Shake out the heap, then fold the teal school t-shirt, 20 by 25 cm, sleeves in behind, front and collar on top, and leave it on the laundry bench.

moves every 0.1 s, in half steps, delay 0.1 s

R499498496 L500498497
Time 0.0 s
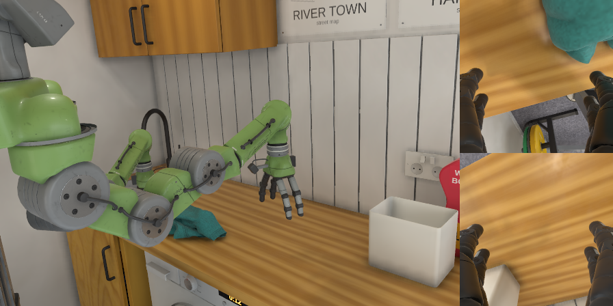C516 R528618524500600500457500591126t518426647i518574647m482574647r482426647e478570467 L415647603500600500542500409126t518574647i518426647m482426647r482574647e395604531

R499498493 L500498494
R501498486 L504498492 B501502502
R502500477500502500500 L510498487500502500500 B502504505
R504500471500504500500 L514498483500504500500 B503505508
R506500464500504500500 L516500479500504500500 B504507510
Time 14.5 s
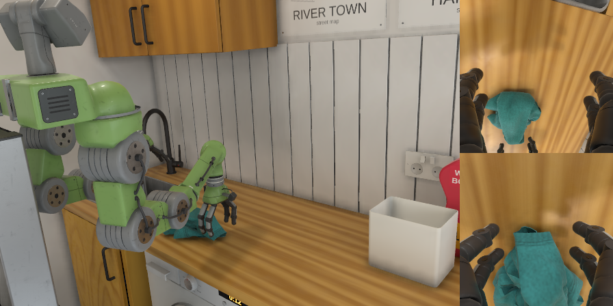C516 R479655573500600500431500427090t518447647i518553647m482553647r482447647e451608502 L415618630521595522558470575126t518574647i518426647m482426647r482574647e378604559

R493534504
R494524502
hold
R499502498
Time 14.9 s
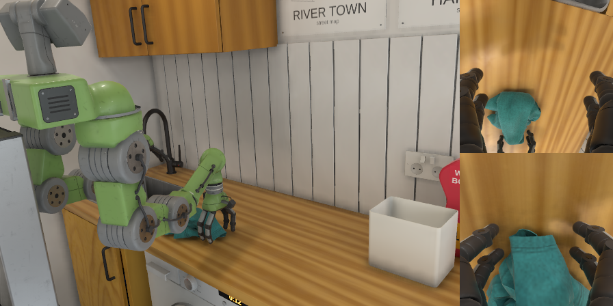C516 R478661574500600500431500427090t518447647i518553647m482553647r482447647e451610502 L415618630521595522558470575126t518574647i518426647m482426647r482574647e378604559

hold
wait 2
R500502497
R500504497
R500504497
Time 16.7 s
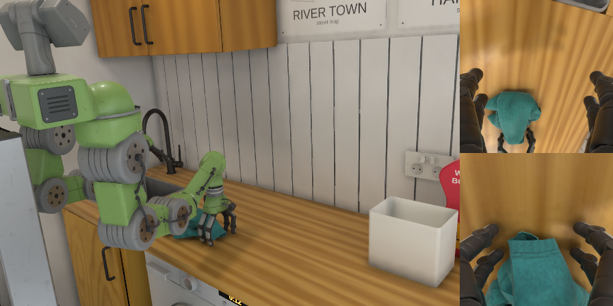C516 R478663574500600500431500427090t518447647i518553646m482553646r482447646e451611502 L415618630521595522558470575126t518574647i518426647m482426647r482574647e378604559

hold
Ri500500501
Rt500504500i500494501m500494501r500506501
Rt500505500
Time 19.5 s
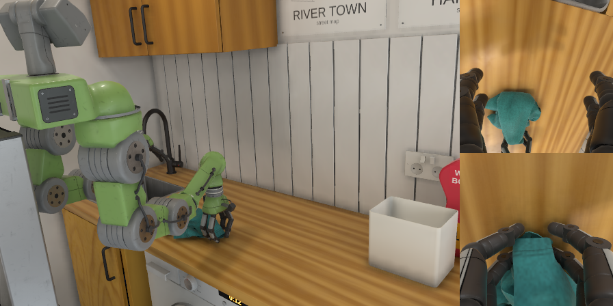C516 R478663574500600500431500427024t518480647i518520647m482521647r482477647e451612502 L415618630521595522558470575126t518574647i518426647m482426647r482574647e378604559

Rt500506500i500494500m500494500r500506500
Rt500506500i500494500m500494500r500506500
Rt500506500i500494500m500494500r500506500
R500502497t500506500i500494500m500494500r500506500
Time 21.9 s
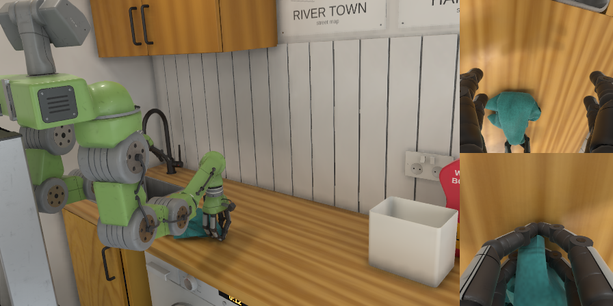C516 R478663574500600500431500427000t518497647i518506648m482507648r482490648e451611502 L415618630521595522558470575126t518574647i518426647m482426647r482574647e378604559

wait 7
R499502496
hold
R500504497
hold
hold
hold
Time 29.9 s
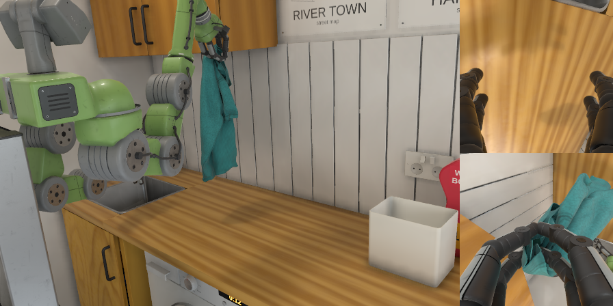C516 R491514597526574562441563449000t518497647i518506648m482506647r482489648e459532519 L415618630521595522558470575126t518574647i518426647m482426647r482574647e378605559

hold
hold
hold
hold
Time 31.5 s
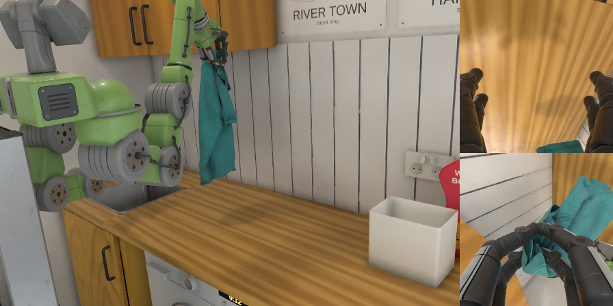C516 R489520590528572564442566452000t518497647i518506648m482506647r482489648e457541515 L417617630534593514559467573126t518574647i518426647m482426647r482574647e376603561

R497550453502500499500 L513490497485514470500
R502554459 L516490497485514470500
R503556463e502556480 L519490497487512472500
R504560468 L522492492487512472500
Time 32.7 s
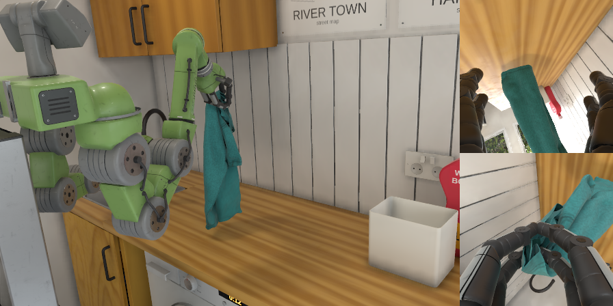C516 R491549576529571563443566452000t518497647i518506648m482506647r482489648e457572504 L429613627574566483555456571126t518574647i518426647m482426647r482574647e373603567

hold
hold
hold
hold
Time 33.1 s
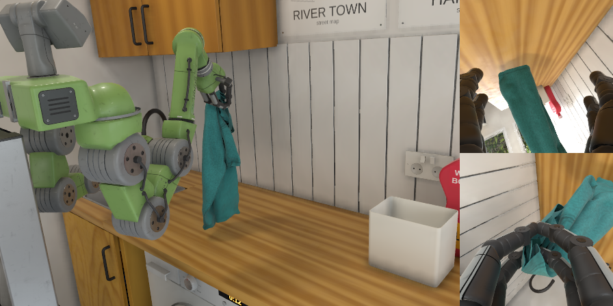C516 R491549576529572563443566452000t518497647i518506648m482506647r482489648e457572504 L429613627574566483555456571126t518574647i518426647m482426647r482574647e373603567

hold
hold
hold
L499498496
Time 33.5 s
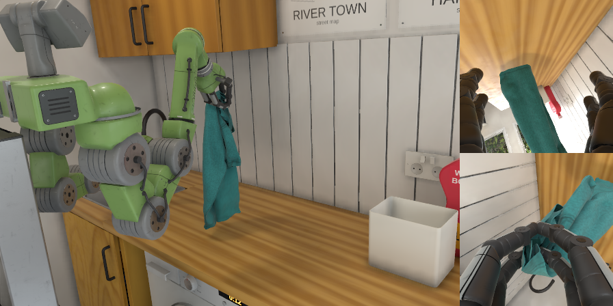C516 R491549576529572563443566451000t518497647i518506648m482506647r482489648e457572504 L429613627574566484555456571126t518574647i518426647m482426647r482574647e373603567

hold
hold
hold
hold
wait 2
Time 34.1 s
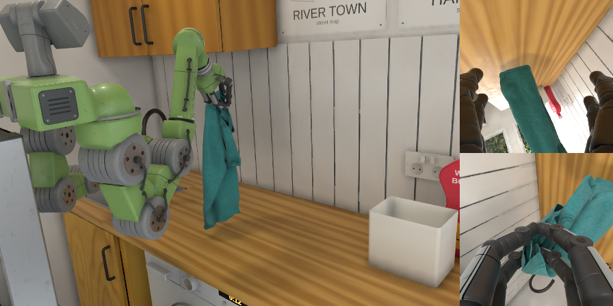C516 R491549576529572563443566451000t518497647i518506648m482506647r482489648e457572504 L429613627574566484555456571126t518574647i518426647m482426647r482574647e373603567

hold
R507498496500504506500e513498515 L505500493e501498502
R517496499498510510500 L509500489498500501500e503504497
R530494501496518517500 L515502487497498500500
R538496502494524521500 L518502487494498500500
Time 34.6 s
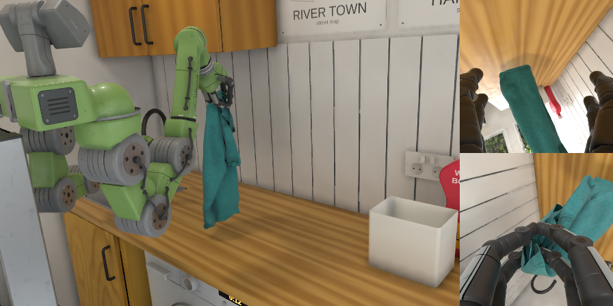C516 R494548576529574561438563453000t518497647i518506648m482506647r482489648e459569506 L430613626573566483555457572126t518574647i518426647m482426647r482574647e373604567

R541494502492528522500 L518504485494498500500
R538494502494528521500 L518502485496498501500
R535494502494528518500 L518504485496498501500
R534494500494528518500 L518502485494498500500
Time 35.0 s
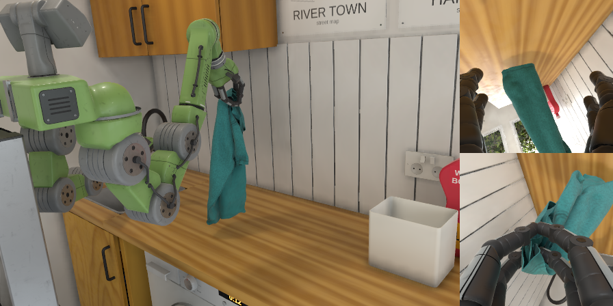C516 R502548578528582551421549464000t518497647i518506648m482506647r482489648e463560509 L435614624574565482554460574126t518574647i518426647m482426647r482574647e374605566

R531494500497530518500 L517502486
R528496500500532518500 L517502486497498500500
R524498498501532517500 L516502484497498500500
R520496496503532516500 L514500486494498500500
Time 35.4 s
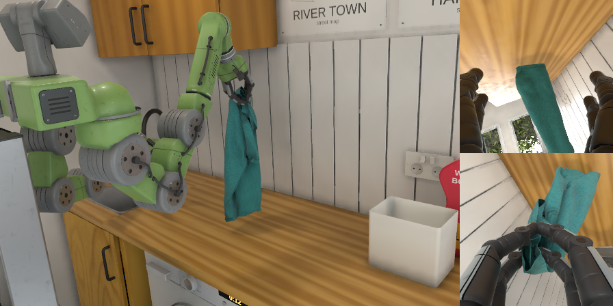C516 R508548578526587542409536482000t518497647i518506648m482506647r482489648e466553511 L438615621574564481552462576126t518574647i518426647m482426647r482574647e375606564

R515496496504532515500 L512500487
R509496495507532515500 L512500490497498500500
R506498495509532514500 L512502490497498500500
R506498495509532514500 L511500488
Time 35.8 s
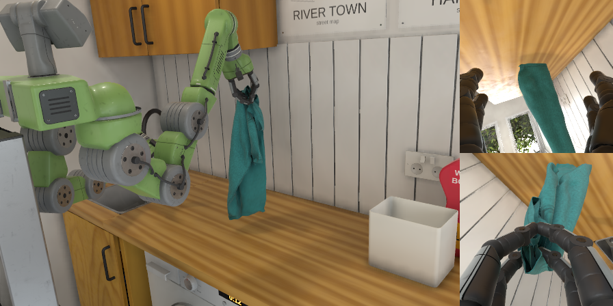C516 R512547578526588539404526505000t518497647i518506648m482506647r482489648e468550511 L441616620574564480551464578126t518574647i518426647m482426647r482574647e376606563

R507498496509532514500 L511500488497500500500
R507498496507532515500 L512502490
R505498496507534515500 L512502490497498500500
R505498496509534514500 L509500489497498500500
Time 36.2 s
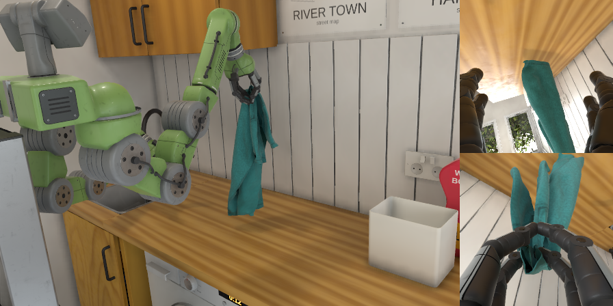C516 R513547578526589537405515529000t518497647i518506648m482505647r482489648e468549512 L444616618574563479551466579126t518574647i518426647m482426647r482574647e377607563

R505498496509532514500 L509500489
R505498493509532514500 L509500489498500501500
R505498493509534514500 L511500488496498501500
R505498496509534514500 L509500489
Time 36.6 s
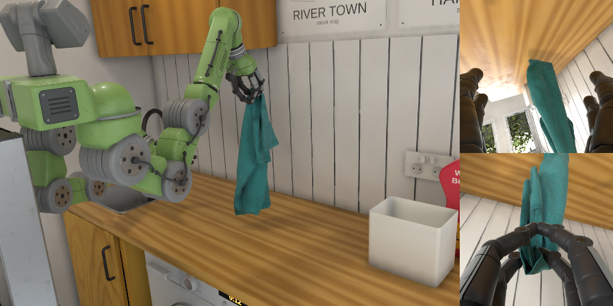C516 R514548578526590536414504551000t518497647i518506648m482505647r482489648e469548512 L446617616574563479551468580126t518574647i518426647m482426647r482574647e377607562

R505498496509532514500 L509500489
R503500495509532514500 L509500492498500501500
R503498495509534514500 L509500492497500500500
R502498496509534514500 L508500491497500500500
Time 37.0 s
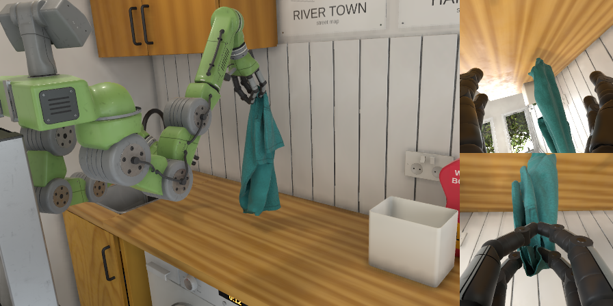C516 R515548578525590536429492570000t518497647i518506648m482505647r482489648e470547512 L448617615574563478550470581126t518574647i518426647m482426647r482574647e378608562

R502498496509532514500 L508500491
R502498496509532511500 L506500492498498501500
R502498496509534511500 L506500492
R502498496509534514500 L506500492
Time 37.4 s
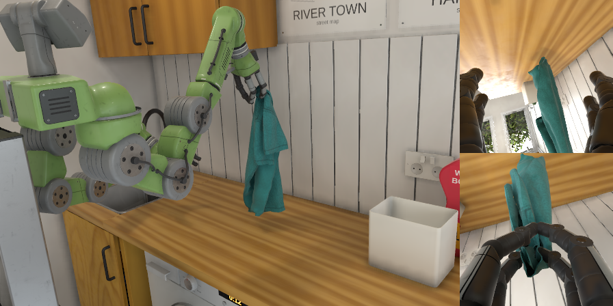C516 R516547578526590535449482584000t518497647i518506648m482505647r482489648e470547512 L450618614574563478549471582126t518574647i518426647m482426647r482574647e378608561

R502498496509534514500 L506500492499500498500
R502498496510532512500 L506500492497500500500
R499498496510532512500 L505500493
R500498494510534512500 L503498495
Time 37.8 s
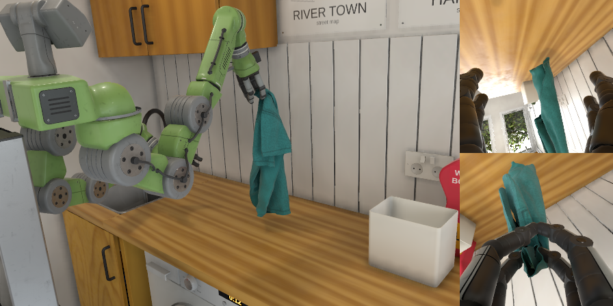C516 R517547578525590535473472592000t518497647i518506648m482505647r482489648e470547512 L452618613574563477549472582126t518574647i518426647m482426647r482574647e379608561

R499498496510534512500 L502498493
R500498497510532512500 L502498493
R499498496508532512500 L503498495498500501500
R499498496508532512500
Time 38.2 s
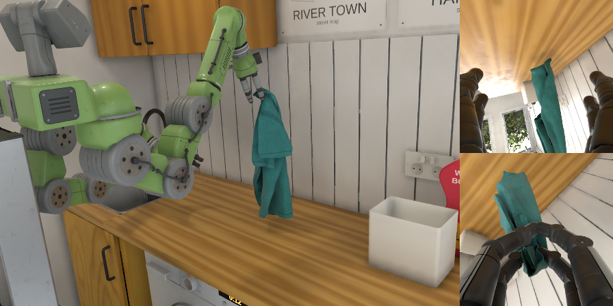C516 R517548578525590535498465594000t518497647i518506648m482505647r482489648e471546512 L452618612574563477549472582126t518574647i518426647m482426647r482574647e379608561

R499498496508526509500 L502498496
R500498497506520508500
R499498496
hold
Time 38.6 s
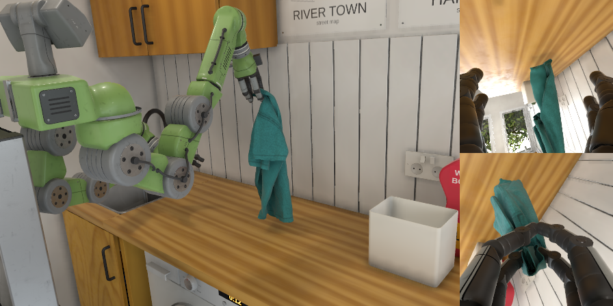C516 R517548578525591534517461591000t518497647i518506648m482505647r482489648e471546512 L453618612574563476550473583126t518574647i518426647m482426647r482574647e379608561

hold
hold
hold
hold
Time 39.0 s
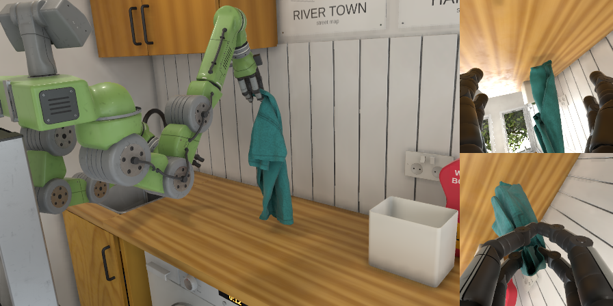C516 R517548578525591534517461591000t518497647i518506648m482505647r482489648e471546512 L453618612574563476549473583126t518574647i518426647m482426647r482574647e379608561

hold
hold
hold
hold
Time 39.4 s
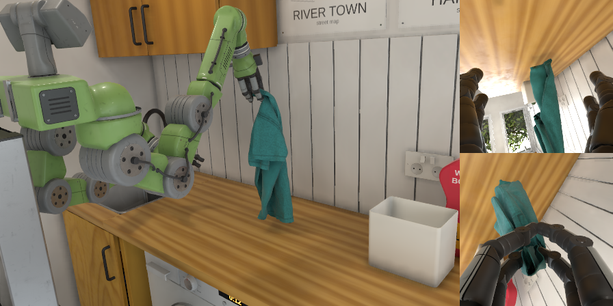C516 R517548578525591534517461591000t518497647i518506648m482505647r482489648e471546512 L453618612574563476549473583126t518574647i518426647m482426647r482574647e379608561

hold
hold
hold
hold
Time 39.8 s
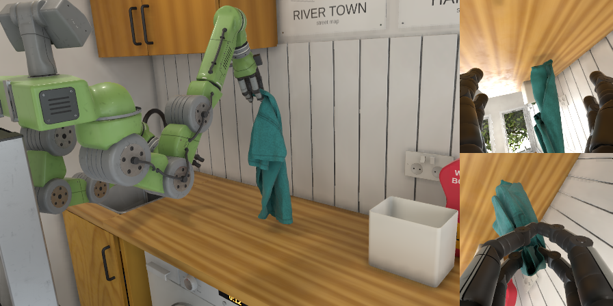C516 R517548578525591534517461591000t518497647i518506648m482505647r482489648e471546512 L453618612574563476549473583126t518574647i518426647m482426647r482574647e379608561

hold
hold
hold
hold
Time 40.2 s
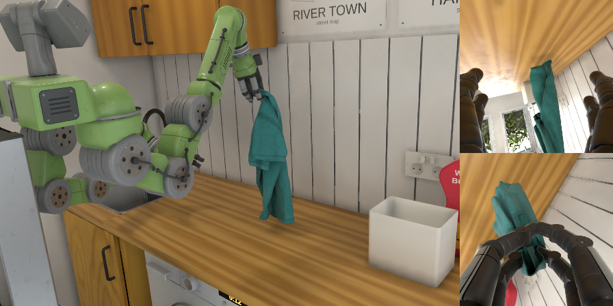C516 R517548578525591534517461591000t518497647i518506648m482505647r482489648e471546512 L453618612574563476549473583126t518574647i518426647m482426647r482574647e379608561

hold
hold
hold
hold
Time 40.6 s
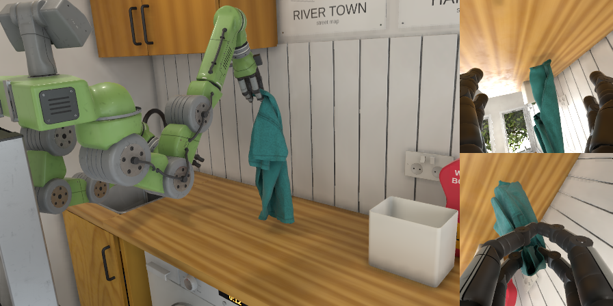C516 R517548578525591534517461591000t518497647i518506648m482505647r482489648e471546512 L453618612574563476549473583126t518574647i518426647m482426647r482574647e379608561

hold
hold
hold
hold
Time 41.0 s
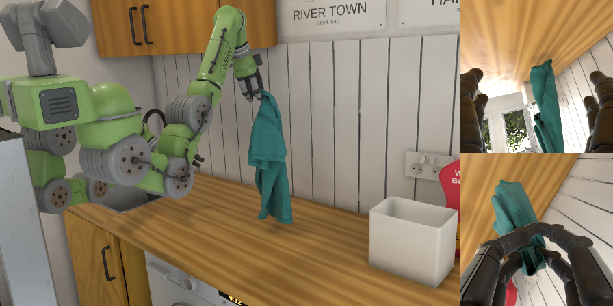C516 R517548578525591534517461591000t518497647i518506648m482505647r482489648e471546512 L453618612574563476549473583126t518574647i518426647m482426647r482574647e379608561

hold
hold
hold
hold
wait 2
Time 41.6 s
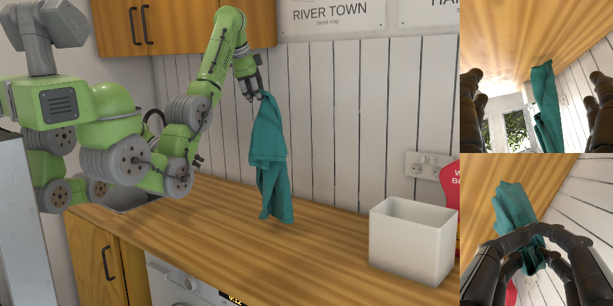C516 R517548578525591534517461591000t518497647i518506648m482505647r482489648e471546512 L453618612574563476549473583126t518574647i518426647m482426647r482574647e379608561

hold
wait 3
R497498497503504500500 L502492487497496500500
R497498497503508503500 L506486476494492500500
R497498497504512505500 L510478463493486501500
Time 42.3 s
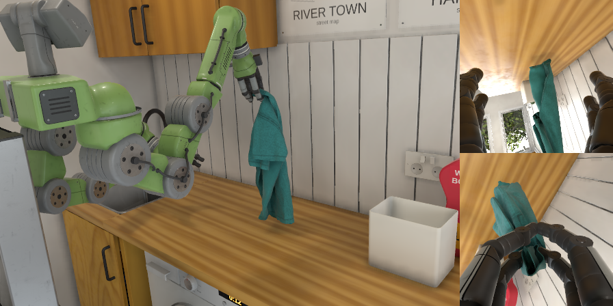C516 R517548578525591534520461590000t518497647i518506648m482505647r482489648e470546512 L454617610574563477547475585126t518574647i518426647m482426647r482574647e379608559

R497498497504514505500 L514470454493484501500
R496498498504516505500 L517466452490482501500
R496498498504516505500 L518466450489482499500
R496498498505514506500 L517468452489482499500
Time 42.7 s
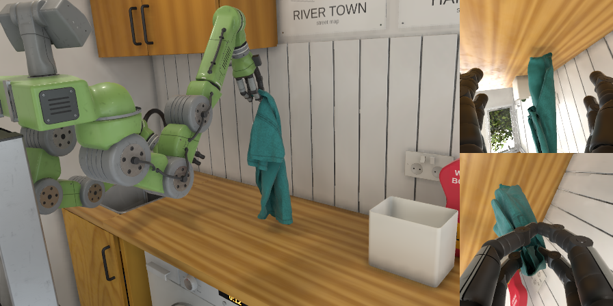C516 R516547578525591534531459586000t518497647i518506648m482505647r482489648e470546513 L457610601577562483536481591126t518574647i518426647m482426647r482574647e377609552

R497500500505514506500 L517468452489482499500
R497498500505516506500 L517468452489482499500
R496498498504516505500 L516468450489482499500
R496498498504516505500 L516468450487482498500
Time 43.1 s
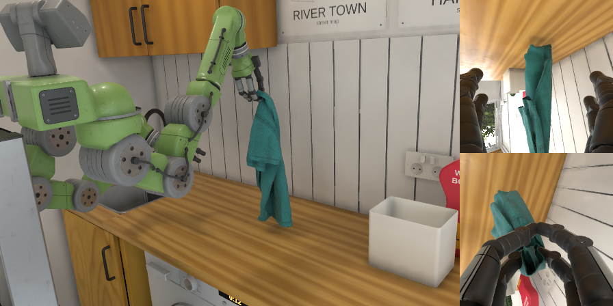C516 R516547579525591534542458581000t518497647i518506648m482505647r482489648e470546513 L461604592579560489522488597126t518574647i518426647m482426647r482574647e375609545

R494498500505516506500 L516468450487482498500
R494498500505516506500 L517468452489484496500
R499498498500500500500 L499498498500500500500
hold
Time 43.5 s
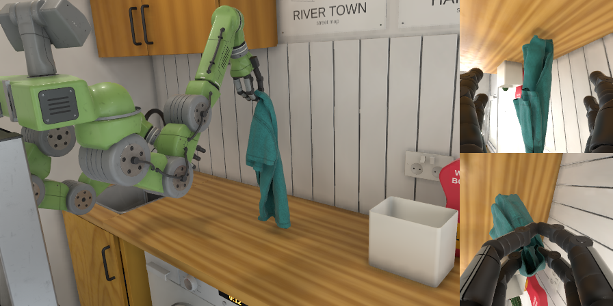C516 R516547579525591534547458577000t518497647i518506648m482505647r482489648e470546513 L463600587580559492515492598126t518574647i518426647m482426647r482574647e374609542

hold
hold
R498498494
hold
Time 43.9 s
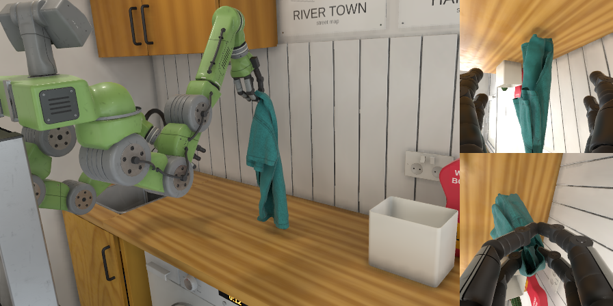C516 R516548579525591534547458578000t518497647i518506648m482505647r482489648e470546513 L463600588580559492515492599126t518574647i518426647m482426647r482574647e374609542

hold
hold
hold
hold
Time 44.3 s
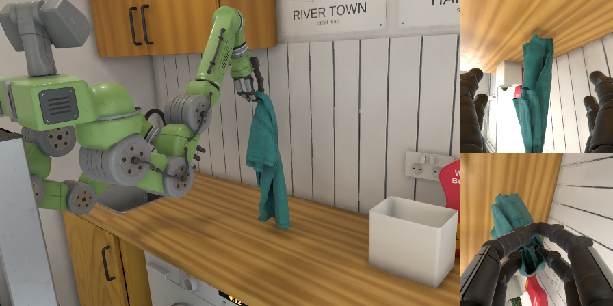C516 R516548579525591534547458578000t518497647i518506648m482505647r482489648e470546513 L463600587580559492515492599126t518574647i518426647m482426647r482574647e374609542

hold
hold
hold
hold
L499500498
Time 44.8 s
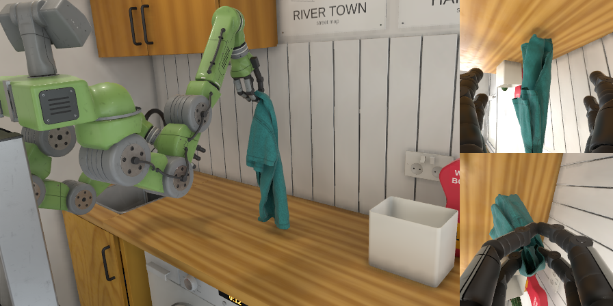C516 R516548579525591534547458578000t518497647i518506648m482505647r482489648e470546513 L463600587580559492515492599126t518574647i518426647m482426647r482574647e374609542

R499498496499496498500 L495508504501504502500
R500498494497494497500 L493512511504508502500
hold
hold
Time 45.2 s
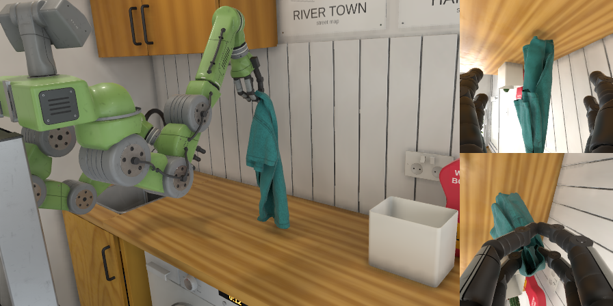C516 R516548579525591533545459579000t518497647i518506648m482505647r482489648e470546513 L462602589580560491519491598126t518574647i518426647m482426647r482574647e375609544

hold
hold
hold
hold
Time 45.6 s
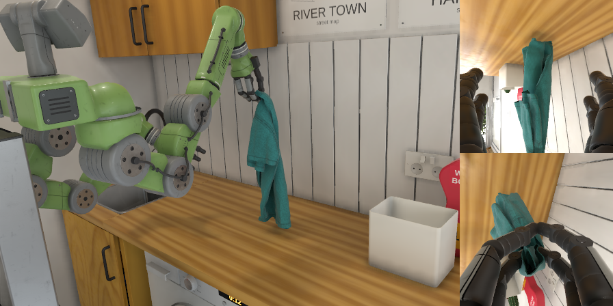C516 R516548579525591533545459579000t518497647i518506648m482505647r482489648e470546513 L462602589580560490519491598126t518574647i518426647m482426647r482574647e375609544

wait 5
R497498497
hold
hold
hold
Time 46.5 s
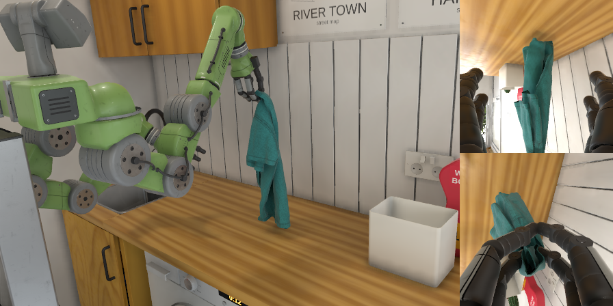C516 R516548579525591533545459579000t518497647i518506648m482505647r482489648e470546513 L462602589580560490519491598126t518574647i518426647m482426647r482574647e375609544

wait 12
L509502498501498502500t500499500i500501500m500501500r500499500
L521506498501496504500t500493500i500507500m500507500r500493500e513506510
L534510497502496506500t500488500i500512500m500512500r500488500
L543510495502494506500t500489500i500512500m500512500r500489500
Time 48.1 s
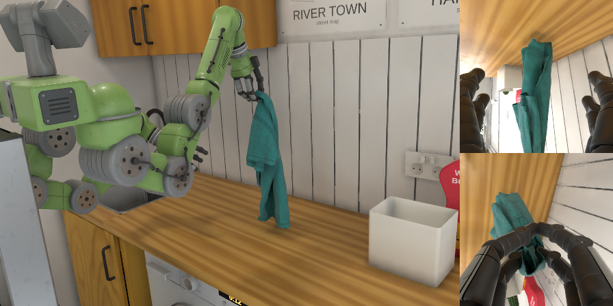C516 R516548579525591533545459579000t518497647i518506648m482505647r482489648e470546513 L466604589578562492517490598118t518567647i518433647m482433647r482567647e377609545

L549510493501492507500t500491500i500511500m500511500r500489500
L548508488501490507500t500494500i500511500m500511500r500489500
L547504481501488507500t500495500i500511500m500511500r500489500
L545500475501488507500t500495500i500511500m500511500r500489500
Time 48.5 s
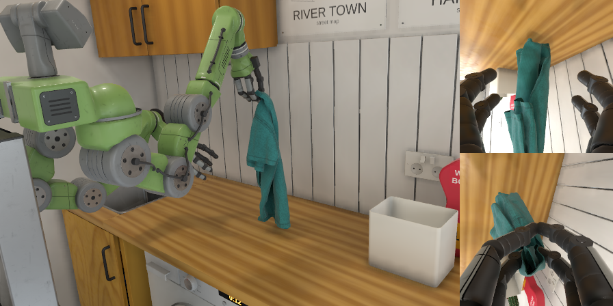C516 R516548579525591533545459579000t518497647i518506648m482505647r482489648e470546513 L477606588575566497511491599094t518557647i518447647m482447647r482554647e382609547

L545498473500488506500t500493500i500510500m500510500r500489500
L544496471498488504500t500492500i500504500m500504500r500496500
L542496470497486503500t500492500i500504500m500504500r500496500
L539496469496486501500i500501500m500501500r500499500
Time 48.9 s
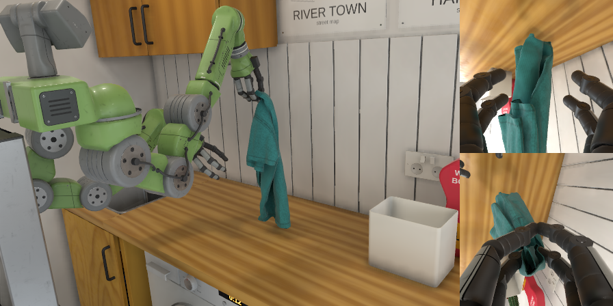C516 R516548579525591533545459579000t518497647i518506648m482505647r482489648e470546513 L486606582572569503502493600078t518548647i518455647m482455647r482545647e388607547

L538494465494486500500i500512499m500512499r500488499
L536494465494486500500t500501500i500502500m500502500r500498500
L530494470496488498500t500497500
L520494478497492500500
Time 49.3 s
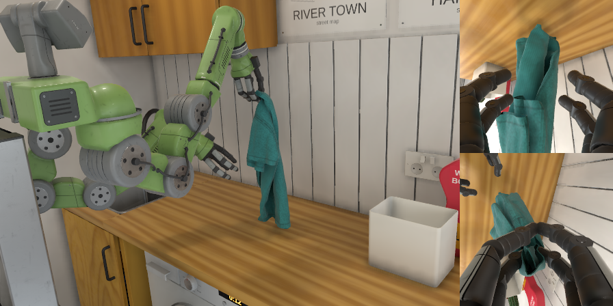C516 R516548579525591533545459579000t518497647i518506648m482505647r482489648e470546513 L494605576572569508493497600071t518546647i518459647m482459647r482541647e392606545

L510496487497496500500
Le517522504
Le514524507
hold
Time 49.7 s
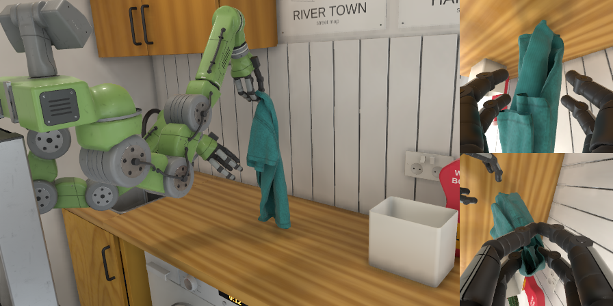C516 R516548579525591533545459579000t518497647i518506648m482505647r482489648e470546513 L495604575572569508491498600070t518543647i518458647m482458647r482542647e394608545

hold
hold
hold
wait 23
L498500501500502500500t500497500i500503500m500503500r500497500
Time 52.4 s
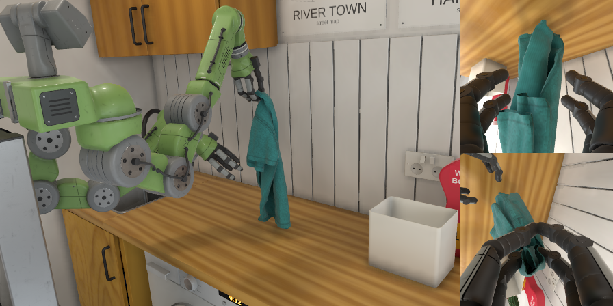C516 R516548579525591533545459579000t518497647i518506648m482505647r482489648e470546513 L495604575572569508491498600070t518543647i518458647m482458647r482542647e394608545

L500500503501506502500t500492500i500508500m500508500r500492500
L500500506501512502500t500488500i500512500m500512500r500488500
L501500507500514503500t500489500i500511500m500511500r500489500
L502500509498516501500t500493498i500510498m500510498r500490498
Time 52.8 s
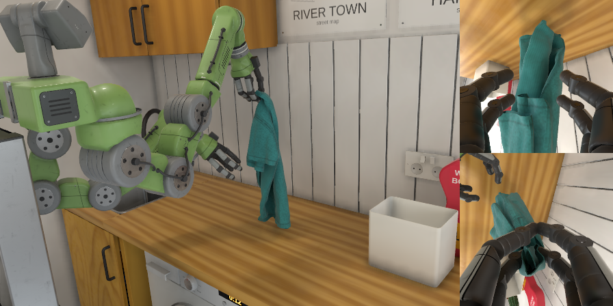C516 R516548579525591533545459579000t518497647i518506648m482505647r482489648e470546513 L496605576571570503498498600049t518532647i518467647m482467647r482532647e395607547

L502500509498516501500t500498500i500502500m500502500r500498500
L502500509498516501500t500494499i500508499m500508499r500492499
L504500507498516501500t500487497i500517496m500517496r500483496
L502500509500516500500t500500501i500499500m500499500r500501500
